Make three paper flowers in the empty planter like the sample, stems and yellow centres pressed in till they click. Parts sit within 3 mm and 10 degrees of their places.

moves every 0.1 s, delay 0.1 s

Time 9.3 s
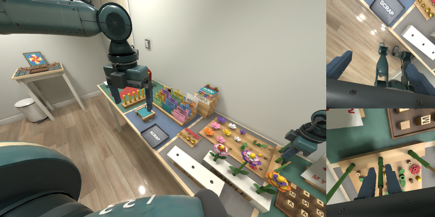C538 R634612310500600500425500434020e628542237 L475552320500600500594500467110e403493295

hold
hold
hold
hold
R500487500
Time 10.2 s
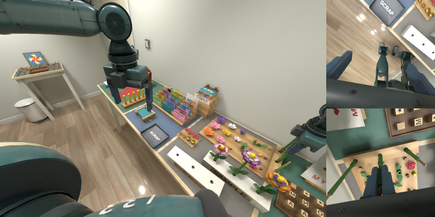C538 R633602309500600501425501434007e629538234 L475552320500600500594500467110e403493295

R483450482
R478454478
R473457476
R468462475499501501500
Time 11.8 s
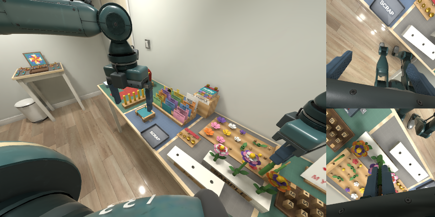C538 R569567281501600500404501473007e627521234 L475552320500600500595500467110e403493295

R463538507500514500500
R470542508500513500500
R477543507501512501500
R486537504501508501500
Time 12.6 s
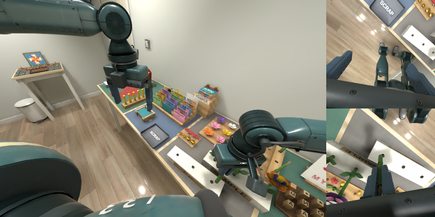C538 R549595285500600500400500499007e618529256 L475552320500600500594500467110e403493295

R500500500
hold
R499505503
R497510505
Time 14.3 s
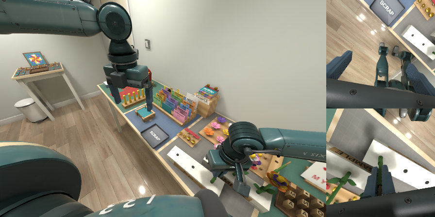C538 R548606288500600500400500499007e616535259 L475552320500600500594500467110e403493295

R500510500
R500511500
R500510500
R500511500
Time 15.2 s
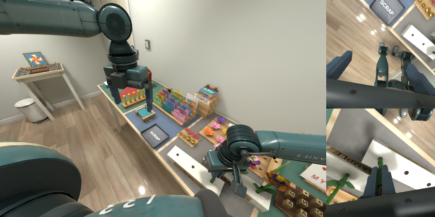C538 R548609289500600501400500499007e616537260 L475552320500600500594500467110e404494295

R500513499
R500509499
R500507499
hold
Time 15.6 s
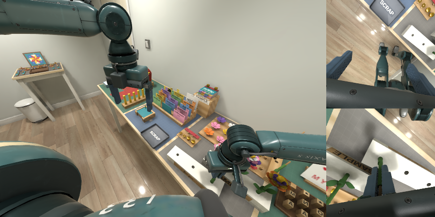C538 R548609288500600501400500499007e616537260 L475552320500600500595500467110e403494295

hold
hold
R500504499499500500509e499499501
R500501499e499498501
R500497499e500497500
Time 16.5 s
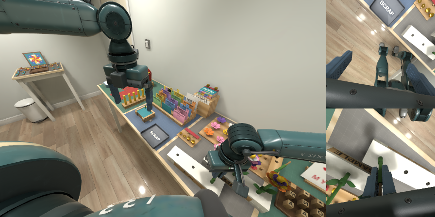C538 R548607288500600500400500499008e616535259 L475552320500600500594500467110e403493295

hold
R500499500500500500513
hold
hold
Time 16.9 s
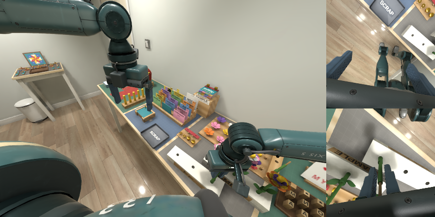C538 R548607288500600500400500499021e616535259 L475552320500600500594500467110e403493295

hold
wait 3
R500489502501502500500
R501477506503505500503
R504468517504509499500
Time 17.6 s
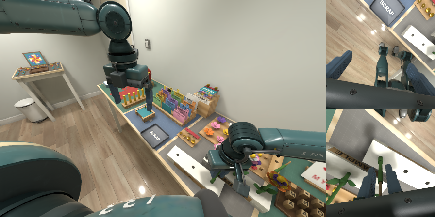C538 R548605288500600501400500500021e616534259 L475552320500600500594500467110e403493295

R508466527505512499500
R513469537505513499500
R518477542505513499500
R524487544506512499500e498493501
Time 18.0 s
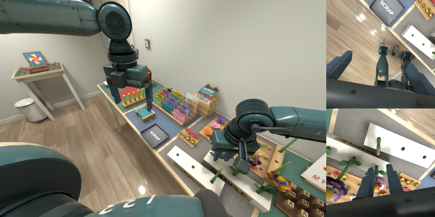C538 R551592299501600507401500516024e616528258 L475552320500600500594500467110e403493295

R530497542506512498500e501498499
R536508538506513498500e502503498
R539517532506513498500
R541524525506513497500
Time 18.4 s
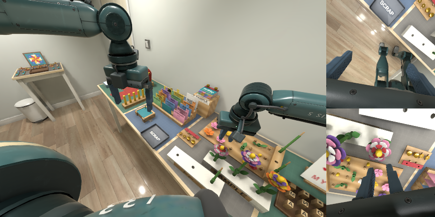C538 R564590317505599515406500534024e616527258 L475552320500600500595500467110e403494295

R540528518506513497500
R540532513505513497500
R541533510505512496500
R541534507505512496500
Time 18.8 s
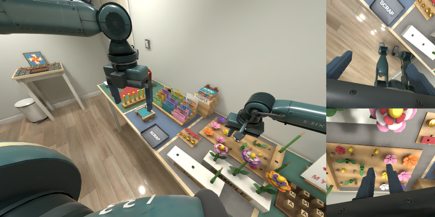C538 R581601326513597521414500552024e618533255 L475552320500600500594500467110e403493295

R540533506505513496500
R540532505505513496500
R538529506504512496500
R531521508503507498500
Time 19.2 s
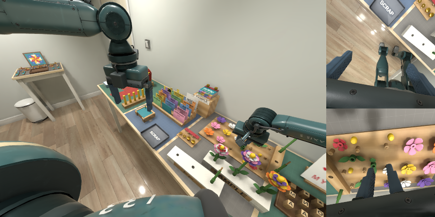C538 R599615329522594524426500567024e620540253 L475552320500600500594500467110e403493295

R522513509
R512505506
hold
R500500500500500499500
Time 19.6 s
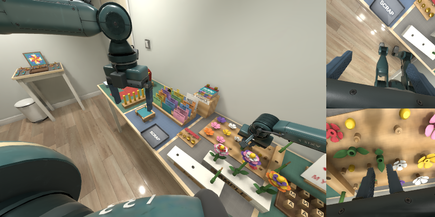C538 R609622331526593525430500572024e620544252 L475552320500600500594500467110e403493295

hold
hold
R498505500500500501500e499499502
R497512500
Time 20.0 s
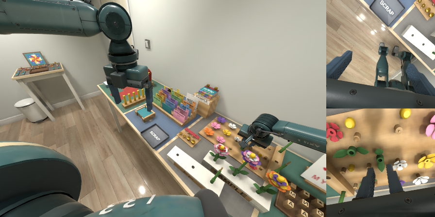C538 R609622332526593525430501572024e620544253 L475552320500600500594500467110e403493295

R498517500
R500518499
R500514500
R500508500
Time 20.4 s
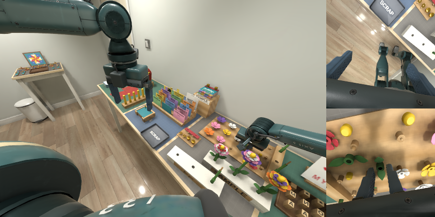C538 R608628331525593525430500572024e619546254 L475551320500600500594500467110e403493295

R500503500
hold
R500500500500500500497
R500500500500500500496
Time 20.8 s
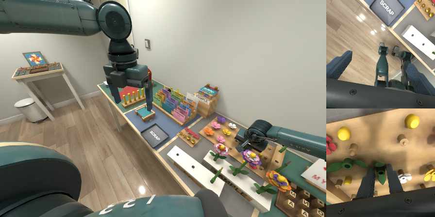C538 R608630331525593525430500572024e619547254 L475551320500600500594500467110e403493295

hold
R500500500500500500497
hold
R500500500500500500497
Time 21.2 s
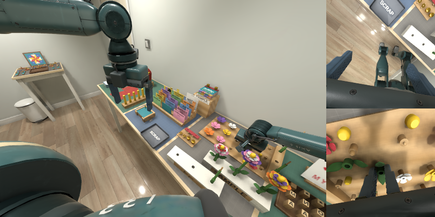C538 R608630331525593525430500572016e619547254 L475551320500600500594500467110e403493295

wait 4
R497488500500502500500
R493474499500505500500
R485462498500509500500
R477457495500512500500
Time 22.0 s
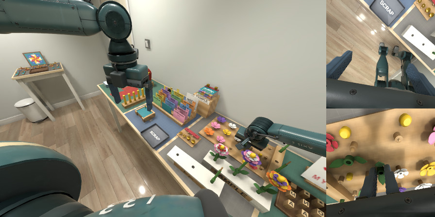C538 R607625331526593524433500574016e619544254 L475551320500600500594500467110e403493295

R470455493500513500500e496478508
R466456491500514500500e492478511
R463459488500514500500e491479511
R462463485499514500500
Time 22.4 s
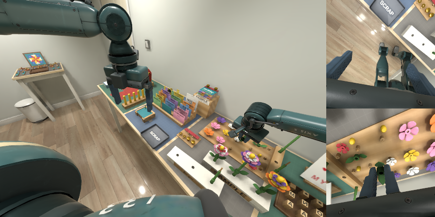C538 R595607329530593519448499585016e618537257 L475552320500600500595500467110e403494295

R460466482499514500500
R457470479499513500500
R456477474500513500500
R455484470500514500500
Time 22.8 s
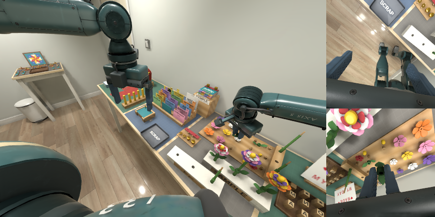C538 R577591321533593512466500594016e612529262 L475552320500600500594500467110e403493295

R456492466499514500500
R457497463499514500500e480493517
R458500462500514500500e477484516
R460500465500513500500e475484516
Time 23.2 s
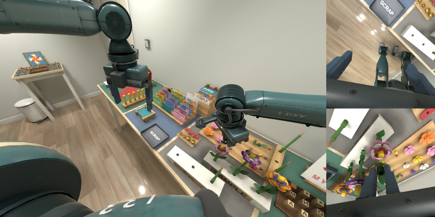C538 R559587306535593505486500599016e605526269 L475552320500600500594500467110e403493295

R469497474499508500500e478484512
R479495484e483484507
R488496491500501501500e490487502
R493498496
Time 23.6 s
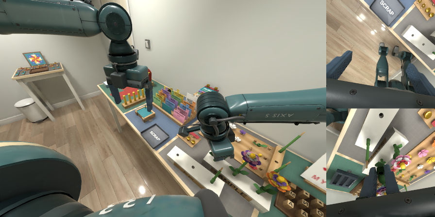C538 R545586295536593501498500600016e596519274 L475552320500600500594500467110e403493295

R497499499
R499499500
hold
hold
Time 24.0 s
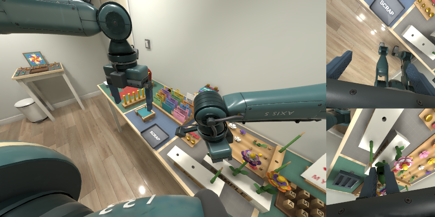C538 R543585293536593501498500600016e594517274 L475552320500600500594500467110e403493295

R503502495
R506503491
R509505488
R509506488
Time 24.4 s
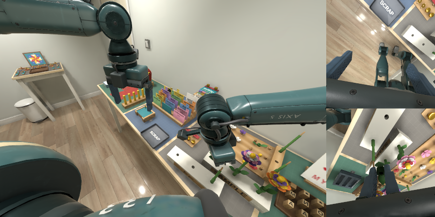C538 R545585291535593501498500600016e596517273 L475552320500600500594500467110e403493295

R507507491
R504506494
R502504497
R500502499
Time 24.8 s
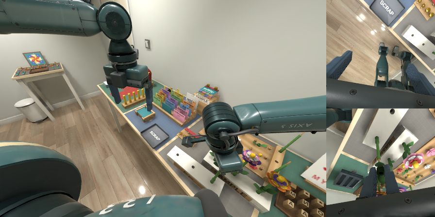C538 R548588288535593501498500600016e599518271 L475552320500600500594500467110e403493295

R500505500
R500508500
R500511500
R500512500
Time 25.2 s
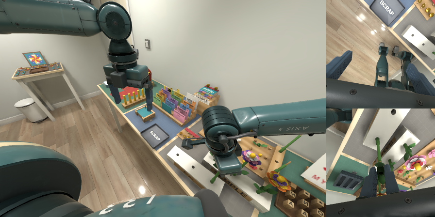C538 R548591287535594501498500600016e599519272 L475552320500600500594500467110e403493295

R500510500
R500508500
R500507500
R500506500
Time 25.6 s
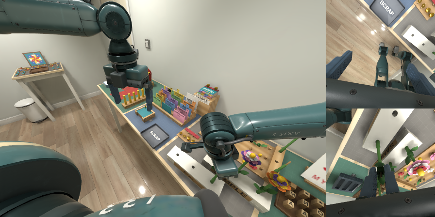C538 R548595287535593501498500600016e599522273 L475552320500600500594500467110e403493295

hold
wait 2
R500500500
R500501500
R500508500
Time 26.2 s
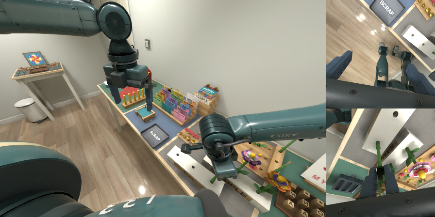C538 R548596287535593501498500600016e599523273 L475552320500600500594500467110e403493295

R500515500e506534502
R500524500e509554501
R501530500e504546500 Le500501501
R501528500e499528500
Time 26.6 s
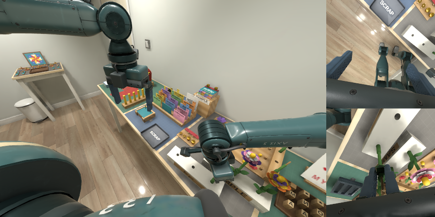C538 R548602287535594501498500600016e600535274 L475552320500600500594500467110e403493295

R500524499
R500518500
R500511500
hold
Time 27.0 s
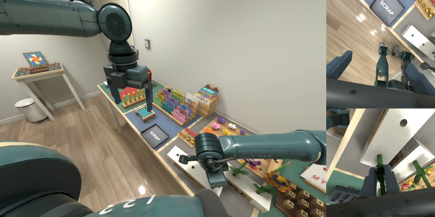C538 R548613287536593501498500600016e600544274 L475552320500600500595500467110e403494295

R500501500
hold
hold
R500500500500500500510
hold
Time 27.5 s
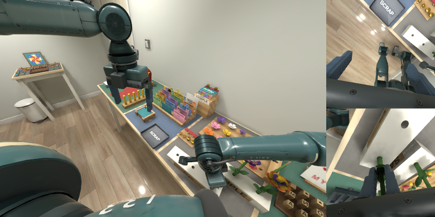C538 R548614287536593501498500600016e600545274 L475552320500600500594500467110e403494295

hold
hold
hold
hold
R501488500
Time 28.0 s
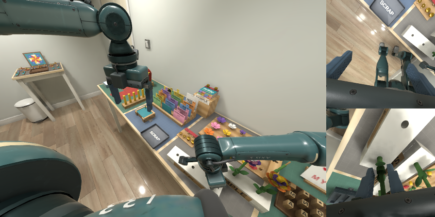C538 R548614287536593501498500600026e600545274 L475552320500600500594500467110e403494295

R501474500500500501500
R504462500500500503500
R509456501500500504494
R516453502500500504500e520462481
